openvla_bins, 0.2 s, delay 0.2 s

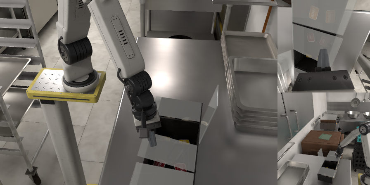R 40 142 801, 22 88 42, -97 23 3, 0. Camera 1640, -1 -77 -63

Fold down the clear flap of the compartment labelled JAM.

127 131 130 128 128 128 2
